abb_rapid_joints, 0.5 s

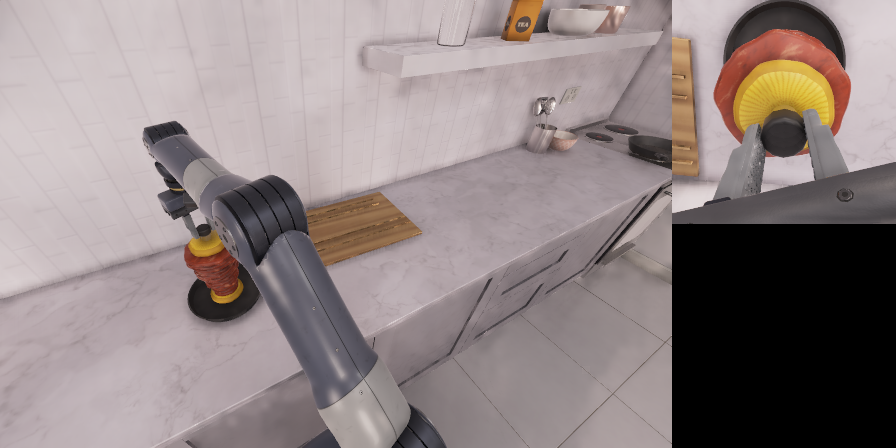R joints -16 49 36 0 95 -5, 633 165 256, 1 0 -100, -36 93 -1, 32. Torso joints 579. Base. Camera 18 115 701, 69 -36 -63, -46 -89 0
MoveAbsJ [-16.1,49.2,35.7,-0.2,94.8,-5.1], vmax, fine, tool0;
g_MoveTo 32.4;
Set_torso [578.8];
Set_base [0.0,0.0,0.0];

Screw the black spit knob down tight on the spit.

MoveAbsJ [-16.0,49.5,35.2,-0.1,95.1,38.8], vmax, fine, tool0;
g_MoveTo 27.4;
Set_base [0.0,0.1,0.0];
